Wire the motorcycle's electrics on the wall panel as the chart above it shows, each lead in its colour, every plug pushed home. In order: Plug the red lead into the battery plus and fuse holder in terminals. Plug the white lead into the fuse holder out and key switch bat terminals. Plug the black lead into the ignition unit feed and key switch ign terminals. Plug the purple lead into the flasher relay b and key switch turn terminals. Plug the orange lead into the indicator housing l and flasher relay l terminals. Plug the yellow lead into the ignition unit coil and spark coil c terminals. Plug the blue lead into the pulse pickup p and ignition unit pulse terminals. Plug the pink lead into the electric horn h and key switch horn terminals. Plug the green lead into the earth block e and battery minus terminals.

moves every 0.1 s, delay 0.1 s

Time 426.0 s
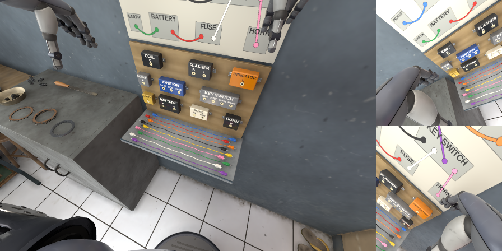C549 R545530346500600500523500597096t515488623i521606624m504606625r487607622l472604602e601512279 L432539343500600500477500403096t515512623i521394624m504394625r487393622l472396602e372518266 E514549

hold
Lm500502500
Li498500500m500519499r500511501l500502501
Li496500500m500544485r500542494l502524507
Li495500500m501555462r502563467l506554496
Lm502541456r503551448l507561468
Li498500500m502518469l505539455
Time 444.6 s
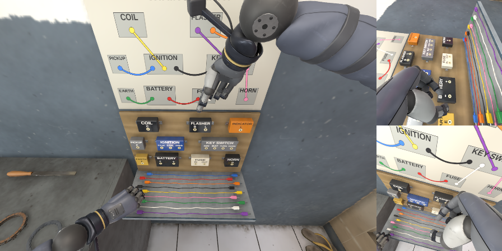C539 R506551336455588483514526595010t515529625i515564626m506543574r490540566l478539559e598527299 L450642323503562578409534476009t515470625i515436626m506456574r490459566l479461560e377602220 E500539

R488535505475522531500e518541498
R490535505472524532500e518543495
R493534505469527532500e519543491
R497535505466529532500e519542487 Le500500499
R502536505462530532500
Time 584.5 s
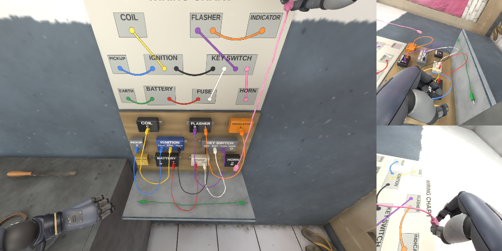C539 R547497340489530595409459502000t517539624i516560627m506545563r489543556l478542551e625549278 L426645312522574564406534493009t515470624i515436625m506456574r490460566l479461560e361563233 E500539

hold
hold
hold
hold
hold
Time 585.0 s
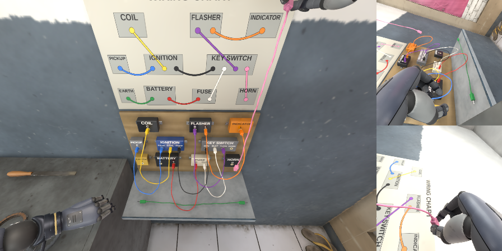C539 R547497340489530595409459502000t517539624i516560627m506545563r489543556l478542551e625549278 L426645312522574564406534493009t515470624i515436625m506456574r490460566l479461560e361563233 E500539

hold
hold
hold
hold
hold
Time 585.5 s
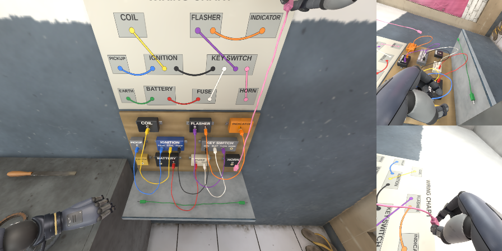C539 R547497340489530595409459502000t517539624i516560627m506545563r489543556l478542551e625549278 L426645312522574564406534493009t515470624i515436625m506456574r490460566l479461560e361563233 E500539

hold
R494504498500499500500
R487508496499498500500
R476514493498498500500
R466520491497497500500
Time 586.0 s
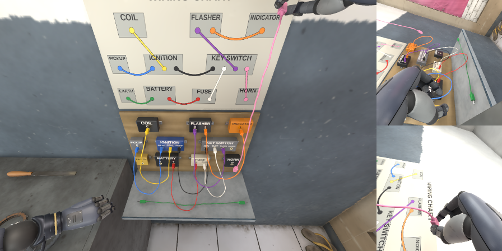C539 R543500339487531594409459501000t517539624i516560627m506545563r489543556l478542551e624550279 L426645312522574564406534493009t515470624i515436625m506456574r490460566l479461560e361563233 E500539

R460524489497496499500
R459525489497496499500
R460525490497496500500
R461526492498496500500
R462528495498497499500
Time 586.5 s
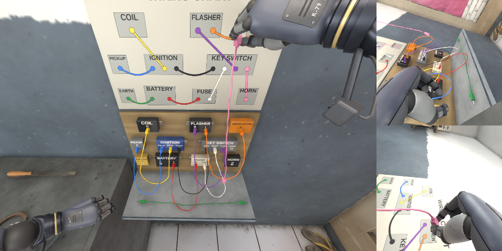C539 R522513333481536591408460497000t517539624i516560627m506545563r489543556l478542551e618551287 L426645312522574564406534493009t515470624i515436625m506456574r490460566l479461560e361563233 E500539

R464528498498497499500
R464528500498497500500
R464528500498497500500
R464528500498497500500
R465528500498497500500
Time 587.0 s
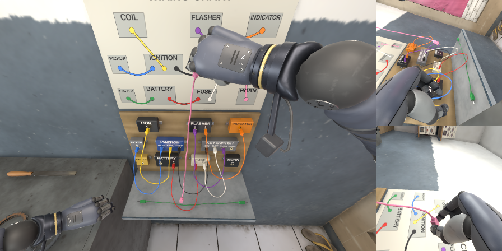C539 R502528332477540589408461494000t517539624i516560627m506545563r489543556l478542551e606556299 L426645312522574564406534493009t515470624i515436625m506456574r490460566l479461560e361563233 E500539

R465528500498498500500
R465528501498498500500
R467526501499498500500t502518493i502484495
R469523502499498500500
R472520502e475510508
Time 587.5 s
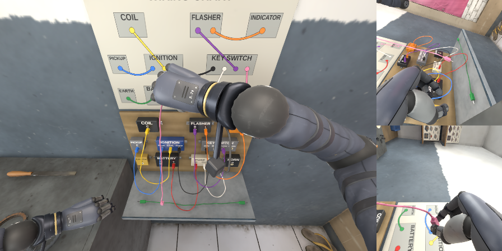C539 R484542333473542587409460491000t517539624i515560627m506545563r489543556l478542551e591565307 L426645312522574564406534493009t515470624i515436625m506456574r490460566l479461560e361563233 E500539

R473517502i503482494
R474516503
R475515504
R475515504
R475515503
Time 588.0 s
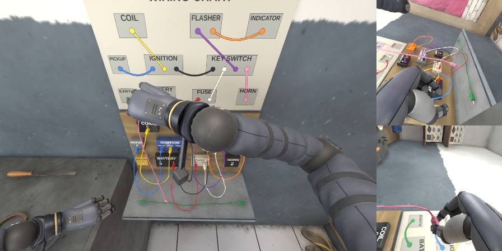C539 R470552335473543586409460491000t518540624i515561627m506545563r489543556l478542551e578571311 L426646312522574564406534493009t515470624i515436625m506456574r490460566l479461560e361563233 E500539

R476515503
R477515503
R484515502
R493516501
R505516501
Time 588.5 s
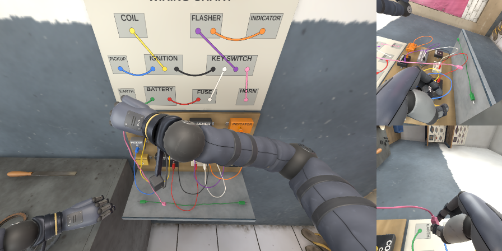C539 R459560336473543586409461491000t518540624i515561627m506545563r489543556l478542551e567577312 L426646312522574564406534493009t515470624i515436625m506456574r490460566l479461560e361563233 E500539

R515516500
R520516499
R521516500
R523518500500501499500
R525519499499501499500
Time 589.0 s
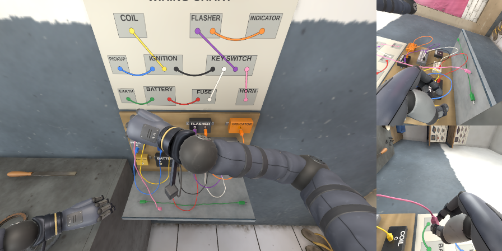C539 R467569336473543586409460491000t518540624i515561627m506545563r489543556l478542551e575584308 L426646312522574564406534493009t515470624i515436625m506456574r490460566l479461560e361563233 E500539

R528520499499502500500t500516494i503481494e530509485
R530522499499503500500
R531523498498503499500
R531523498498502499500
R531522498498503500500
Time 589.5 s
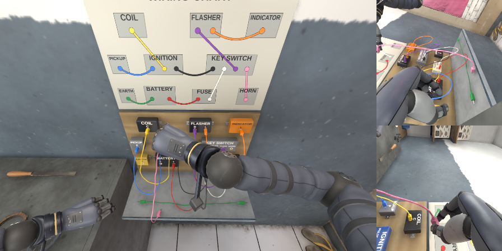C539 R482580336477545586408461495000t517540624i515561627m506545563r489543556l478542551e591589299 L426645312522574564406534493009t515470624i515436625m506456574r490460566l479461560e361563233 E500539

R532523498498503500500
R532525498498504499500
R533528498497506499500
R533531496496508499500
R533534495495509498500
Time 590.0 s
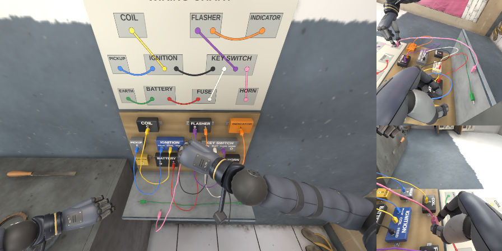C539 R500594335484549586408462505000t517540624i515561627m506545563r489543556l478542551e606594285 L426645312522574564406534493009t515470624i515436625m506456574r490460566l479461560e361563233 E500539

R533535495494509498500e520505470
R533535495494510498500e519502472
R534535495495510499500
R534536495495510499500
R534536495494511498500
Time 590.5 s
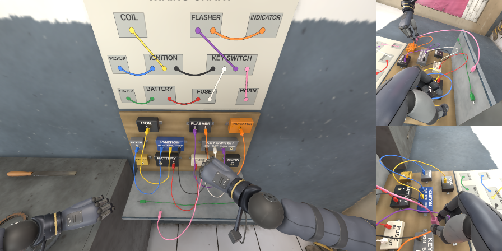C539 R518613332500558582409466524000t517540624i515561627m506545563r489543556l478542551e617596268 L426645312522574564406534493009t515470624i515436625m506456574r490460566l479461560e361563233 E500539

R533535495493512498500
R533534495492513498500
R534534496492514497500
R534534496491515497500
R534534495491515498500e504498490
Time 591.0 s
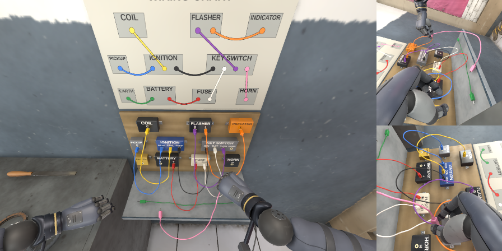C539 R537632329520568571416474548000t517540624i515561627m506545563r489543556l478542551e623596256 L426645312522574564406534493009t515470624i515436625m506456574r490460566l479461560e361563233 E500539

R533532495491515498500
R530530496492514497500
R523523497494511498500t500518493i504480493
R515515497496507499500t499516494i503481493
R507507499t500516494
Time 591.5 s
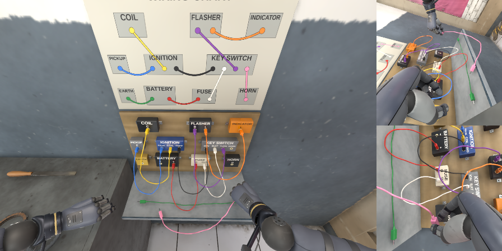C539 R553647326537575554430485569000t517540624i516561627m506546563r489543556l478542551e624596251 L426645312522574564406534493009t515470624i515436625m506456574r490460566l479461560e361563233 E500539

R502502500
R500500500
hold
hold
hold
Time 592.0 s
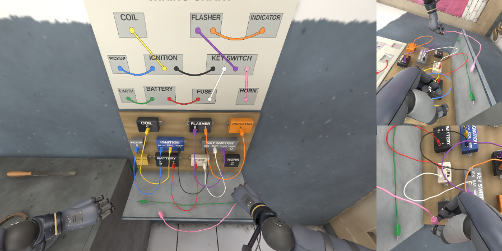C539 R554648326538576553431486571000t517539624i515560627m506546563r489543556l478542551e624596250 L426645312522574564406534493009t515470624i515436625m506456574r490460566l479461560e361563233 E500539

hold
hold
hold
hold
hold
